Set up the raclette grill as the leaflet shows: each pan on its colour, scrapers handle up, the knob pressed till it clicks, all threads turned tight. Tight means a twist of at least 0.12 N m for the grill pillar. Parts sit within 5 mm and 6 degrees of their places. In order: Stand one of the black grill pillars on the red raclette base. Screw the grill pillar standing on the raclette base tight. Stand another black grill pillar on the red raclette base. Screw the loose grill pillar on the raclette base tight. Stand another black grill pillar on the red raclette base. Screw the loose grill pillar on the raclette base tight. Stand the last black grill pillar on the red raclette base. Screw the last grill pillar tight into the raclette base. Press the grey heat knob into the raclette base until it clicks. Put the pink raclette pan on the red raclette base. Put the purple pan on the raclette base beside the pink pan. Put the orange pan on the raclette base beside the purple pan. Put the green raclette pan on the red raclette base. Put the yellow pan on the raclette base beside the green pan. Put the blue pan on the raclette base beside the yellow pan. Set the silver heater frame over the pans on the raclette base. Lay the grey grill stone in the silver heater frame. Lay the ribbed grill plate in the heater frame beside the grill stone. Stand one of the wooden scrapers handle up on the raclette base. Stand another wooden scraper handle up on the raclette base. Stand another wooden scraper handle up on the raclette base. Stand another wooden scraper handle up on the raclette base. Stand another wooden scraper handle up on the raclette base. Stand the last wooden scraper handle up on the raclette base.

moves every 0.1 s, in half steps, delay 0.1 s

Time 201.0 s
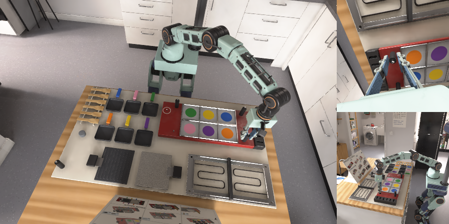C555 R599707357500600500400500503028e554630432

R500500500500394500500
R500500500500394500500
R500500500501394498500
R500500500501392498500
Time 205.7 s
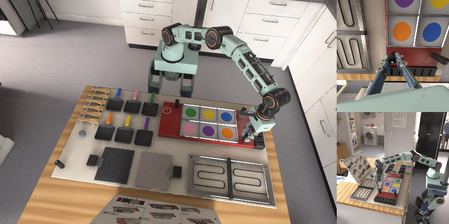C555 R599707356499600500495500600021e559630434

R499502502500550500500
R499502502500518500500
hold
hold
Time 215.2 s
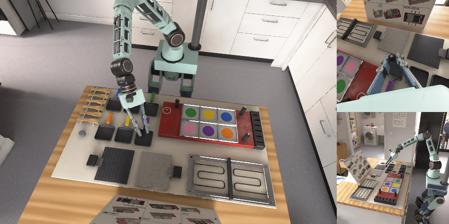C555 R479696358530577443412499452020e462602476

R611510539501458498500
R606512535501460498500
R589514529501466498500
R568516524501474498500
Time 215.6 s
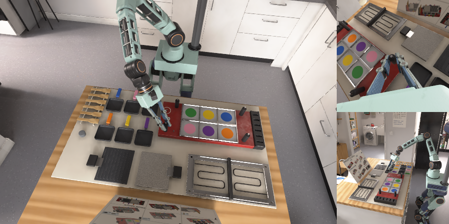C555 R503698366546577455431499428020e460604475

R542512514501486498500
R519508507500494500500
R505504504
R502500501500498500500
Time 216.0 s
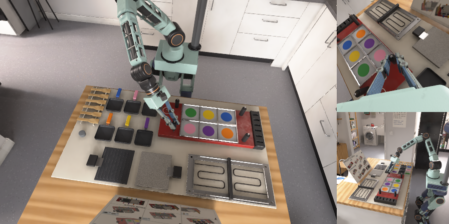C555 R511700369550577460438500421020e459606473

hold
hold
hold
R499508502
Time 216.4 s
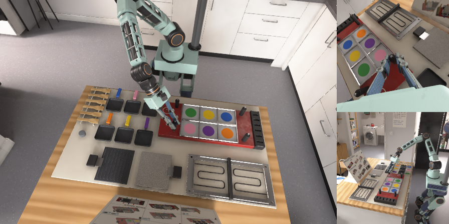C555 R512700369551577460439500421020e459606472

R499514502499500497500
R499520502
R499524502498500499500
R500524500
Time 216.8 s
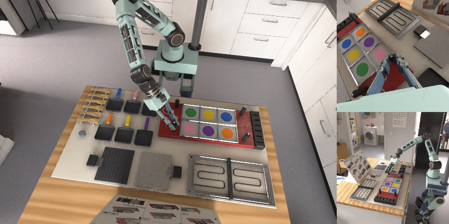C555 R511704369552576460439500421020e457608472

R500520500
R500514500
R500508500
hold
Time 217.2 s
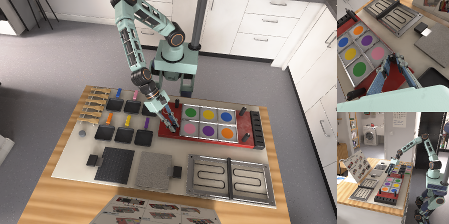C555 R511707369551576459439499421020e455610470

hold
R500500500
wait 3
R500500500500500500510
R500500500500500500508
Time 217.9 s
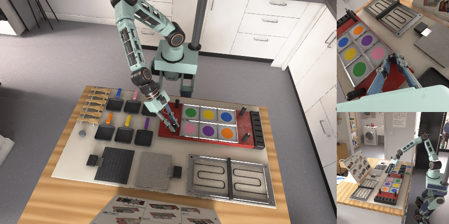C555 R511707369551576459439499421020e455610471

hold
hold
R500502500503500503500
R502504501511500512500
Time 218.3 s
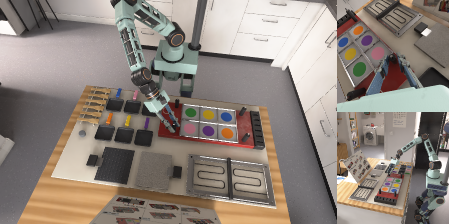C555 R511707369551576459439499421028e455610471

R504504499521500526500
R505500498531500538500
R505496498537500547500
R503494497539500552500
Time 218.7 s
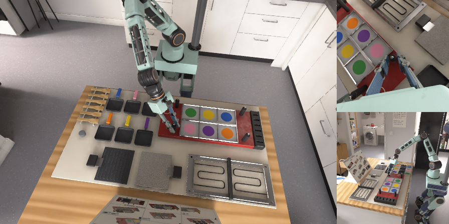C555 R512708369537588472439501421028e471602463

R501492496536500549500
R501494496529500540500
R500498500518486527500
R500500500508454513500
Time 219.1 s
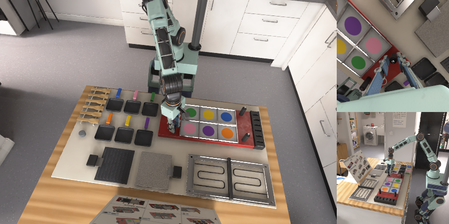C555 R513706368506600496439501421028e491601449

R497500501501426504500
R497500501500406500500
R500500500500394500500e463516496
R501502498498390499500
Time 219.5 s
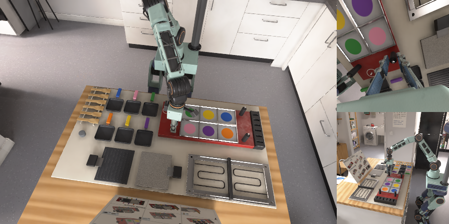C555 R512706369500600501486500401028e490604446

R500500500499390497500
R499500502500390500500
R500500500500390500500
R500500500500390500500
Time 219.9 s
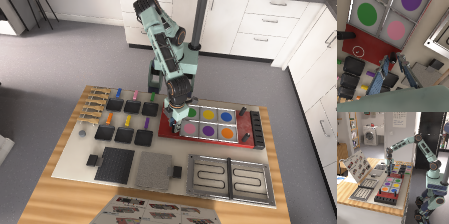C555 R512706369500600500564500423028e482608446

R498500499500394500500
R500500500500406500500e468526493
R503500499498428499500
R500500500500464500500
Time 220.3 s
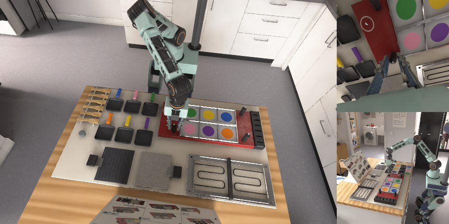C555 R512706368499600500600501492028e476613444

hold
hold
hold
hold
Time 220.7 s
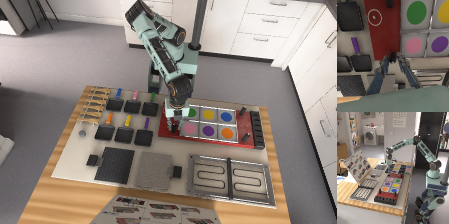C555 R512706368499600500600501508028e474614444

R498500499
R498500499501500498484
hold
hold
hold
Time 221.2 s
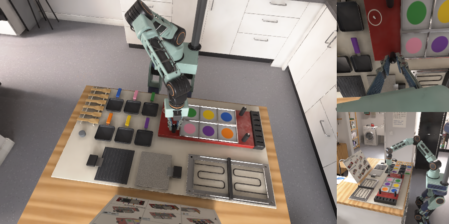C555 R512706368500600501600500508021e474614444

hold
hold
R500500500500506500500
R500500500500538500500
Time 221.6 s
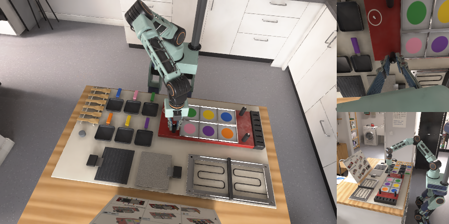C555 R512706368500600501600500507020e474614444

R500500500500572500500
R500500500499596502500
R500500500501610503500
R500502500502616501500
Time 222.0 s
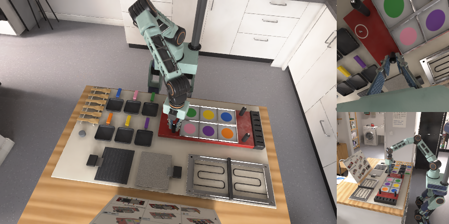C555 R512706368500600500592500461020e478610445

R499502502502616501500
R499502502501618503500e532482505
R499502502501616503500
R499502502502616501500
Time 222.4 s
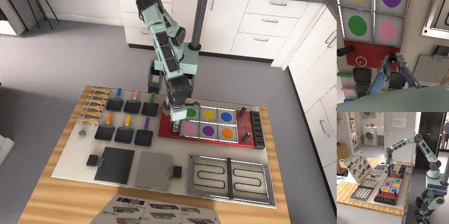C555 R512706368500600499516499401020e485605446

R499502502502616501500
R499502502504618501500
R499502502504616499500
R499502502503614499500
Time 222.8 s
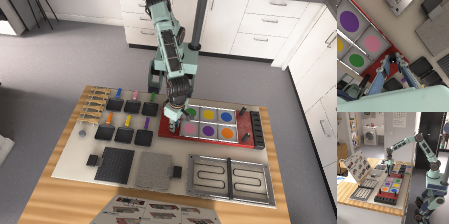C555 R512706368500600499433500426020e493602447

R499502502502616501500
R499502502502618501500e524496498
R499502502503616499500
R499502502503616499500
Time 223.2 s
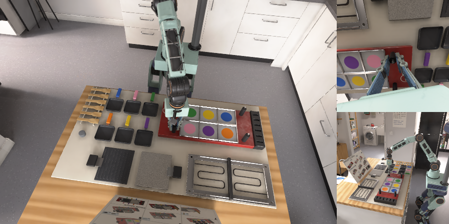C555 R512706368500600499400500505020e500600448

R499502502503616499500
R501502503502618501500
R501504503502618501500
R501504503502616501500
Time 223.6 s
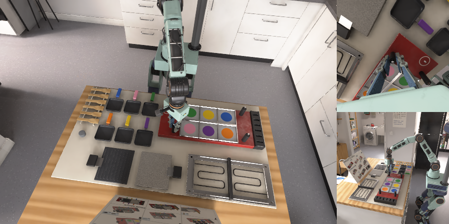C555 R512706368500600500441500581020e506599448

R501504503502616501500
R501504503502616501500
R501504503502616501500
R500504500502616501500e518502496
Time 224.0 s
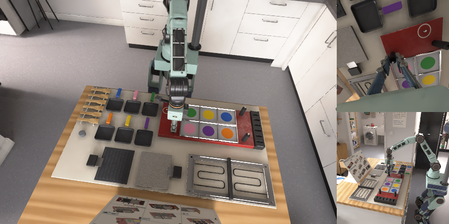C555 R512706368500600499526501597020e512598448

R500504500503614499500
R500504500503616499500
R500504500502612501500
R500504500502584501500
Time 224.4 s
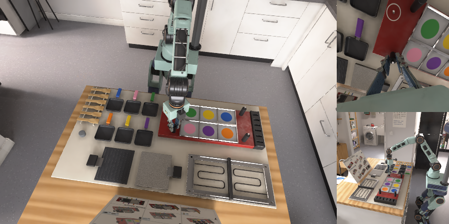C555 R512706368500600500591500541020e517598448

R500504500502558501500
R500504500502546501500e527506495
R499506502502540501500e555512494
R500504500502526501500e549512494
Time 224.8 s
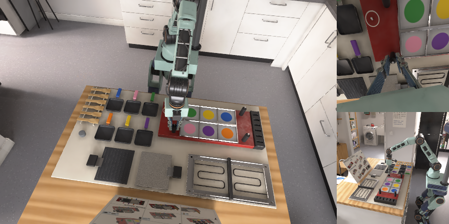C555 R512706368500600500600500497020e522599447

hold
hold
R500504500500498500510
R500504500500498500508
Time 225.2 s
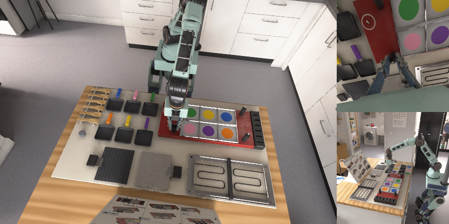C555 R512706368500600500599500489020e528600447

hold
hold
R500500500500494500500
R500500500500466500500
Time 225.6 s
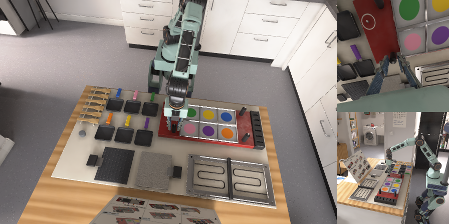C555 R512707368500600500600500490028e528600447

R500500500500432500500
R498500499500404500500
R500500500500390500500
R500500500498386499500
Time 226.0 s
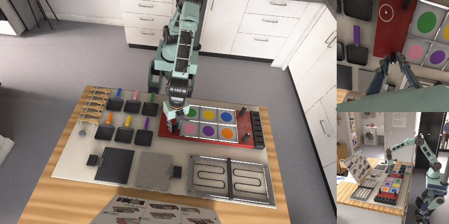C555 R512707368500600501589500546029e525600447

R500498500498384499500
R500500500500382500500
R500500500500382500500
R500500500501384498500
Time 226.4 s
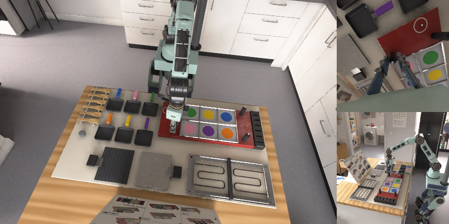C555 R512707368500600500521500598028e519599447

R500500500501384498500
R500500500500384500500
R500500500498384499500
R500500500498384499500
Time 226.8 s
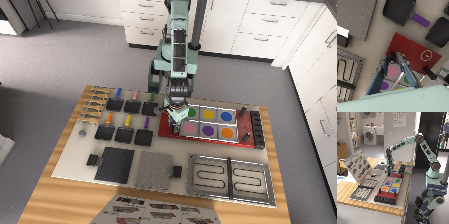C555 R512707368500600500437500578028e513599447

R500500500500382500500
R500500500500384500500
R500500500500386500500
R499500502500384500500
